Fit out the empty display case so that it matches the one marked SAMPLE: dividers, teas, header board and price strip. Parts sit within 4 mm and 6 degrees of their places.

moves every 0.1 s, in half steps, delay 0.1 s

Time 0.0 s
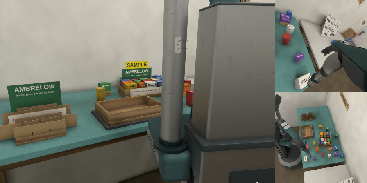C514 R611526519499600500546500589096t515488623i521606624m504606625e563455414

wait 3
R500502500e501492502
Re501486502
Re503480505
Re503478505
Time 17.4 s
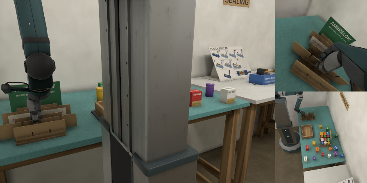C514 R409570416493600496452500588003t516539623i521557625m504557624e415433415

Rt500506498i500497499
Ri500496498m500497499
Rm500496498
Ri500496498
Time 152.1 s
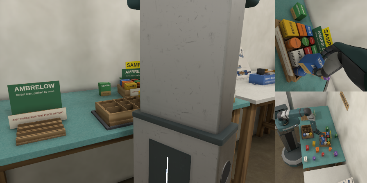C514 R522540545530592527433500574042t516518624i521574625m504575626e533404491

B434501483
B431501481
B428501480
B427501479
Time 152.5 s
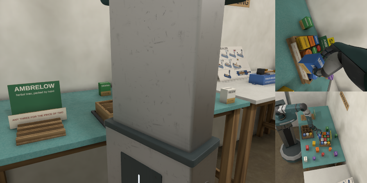C514 R510540526531592525437500577042t516518624i521574625m504575626e519404472

B426501479
B426502479
B425502479
R503500500t499507499m500497499 B426501481
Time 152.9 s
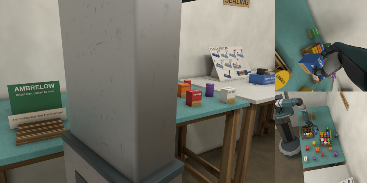C514 R496540506533592523441500581042t516518624i521574625m504575626e502404451

B428501482
R497500500 B432501481
R501500501 B435501481
B440501483
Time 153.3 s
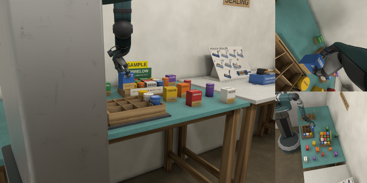C514 R481540486534592522446500584042t515518624i521574625m504575625e483405431

B444501484
R500500500 B449501486
B455501489
B462501490
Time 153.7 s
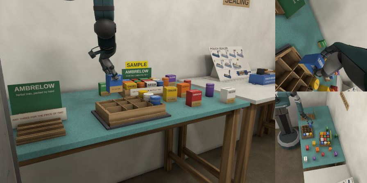C514 R468540472535592520450500587042t515518624i521574625m504575625e468404417

B469501492
B476500494
B483500497
Rt501508499i499496500 B490500498
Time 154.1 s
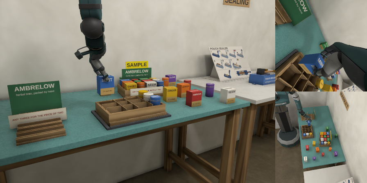C514 R461540464535592519453500588042t515518624i521574625m504575625e459404409

hold
hold
hold
hold
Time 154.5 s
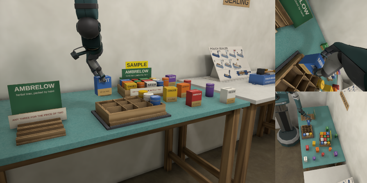C514 R459540462535592519453500588042t515518624i521574626m504575625e457404407

hold
hold
hold
R504508504
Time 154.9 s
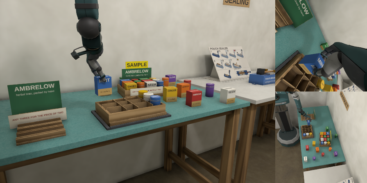C514 R459540462535592519453500588042t515518624i521574626m504575625e458404407

R509518511501500499500
R512528517503500497500
R513532518503498497500
R509532511
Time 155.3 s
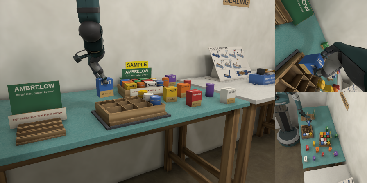C514 R461543465536591520453500588042t515518624i521574626m504575625e458408408

R503530503
R500524500
R500518500
R500514500
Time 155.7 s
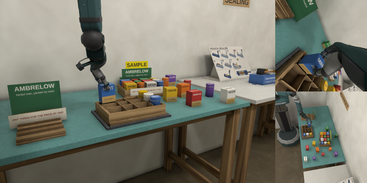C514 R462549466537591520452500588042t515518624i521574626m504575625e459415410

R499514499
hold
R500502500
hold
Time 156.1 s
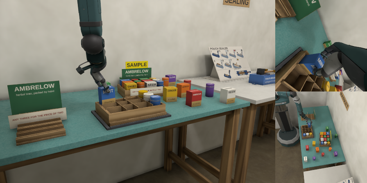C514 R462552466537591520452500588042t515518624i521574626m504575625e459417410

hold
R500514500
R500530500
R501538499500500500500
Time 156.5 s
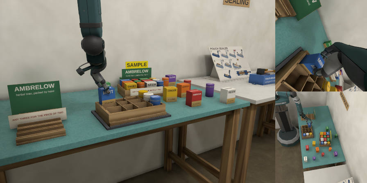C514 R462554466537591520452500588042t515518624i521574626m504575625e459418411

R500536500
R500530497
R500522497
R499512499
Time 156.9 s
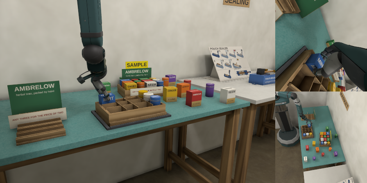C514 R462561466537591520452500588042t515518624i521574626m504575625e459426412

hold
hold
hold
Rt500504500i500497500m500498500
Rt501500500i500499500m500499500
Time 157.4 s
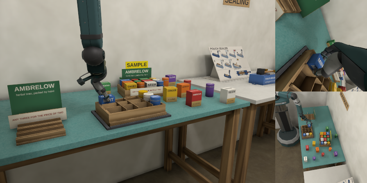C514 R462562466537591520452500588042t515518624i521574626m504575625e459427412

Rt500498500i500502500m500502500
Rt500496500i500505500m500504500
Rm500504500
Rt500498500i500504500m500504500
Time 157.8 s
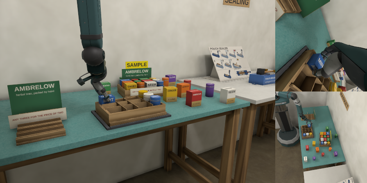C514 R462562466537591520452500588048t515515624i521578626m504577626e459427412

Rm500502500
Ri500501500
R500488500
R500466500
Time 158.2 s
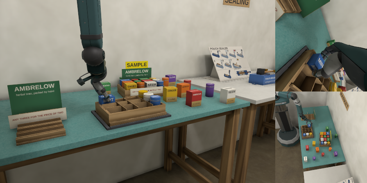C514 R462562466537591520452500588052t515513624i521580626m504580626e459427412

R483454503499504507500
R452458507495514520500
R422474510490522531500
R403490513486528539500
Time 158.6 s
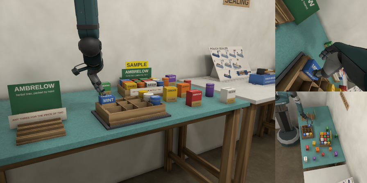C514 R455554467529594516458498591052t515513624i521580626m504580626e457420411

R401498514486530539500
R411500513488526533500
R430500508491520524500
R448500506492516517500
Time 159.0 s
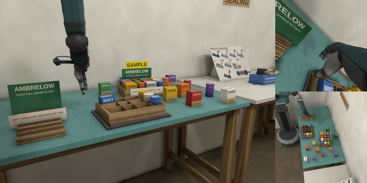C514 R435554469507600503477498597052t515513624i521580626m504580626e447419410

R468500505495510511500
R486500500
hold
hold
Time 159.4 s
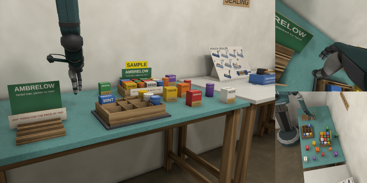C514 R430554469500600500483500599052t515513624i521580626m504580626e444419410

hold
B502500500
R500500500 B506500500
B512500500
B519500500
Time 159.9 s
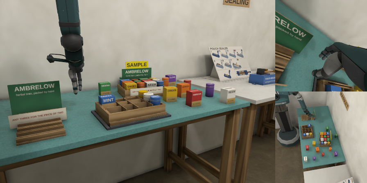C514 R430554470500600500483500599052t515513624i521580626m504580626e444419410

B527500500
B534500500
B539500499
B545500499
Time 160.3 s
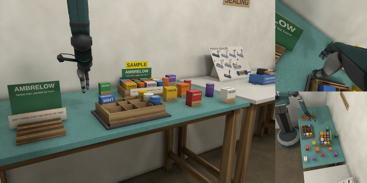C514 R439554476500600500483500599052t515513624i521580626m504580626e453419416

B550500499
B555500500
B559500500
B564500500
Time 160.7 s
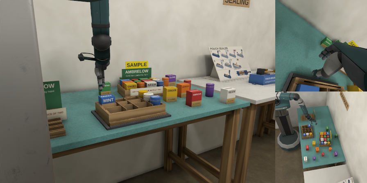C514 R456554487500600500483500599052t515513624i521580626m504580626e470419427

B568500500
B570500500
B572500499
B574500499
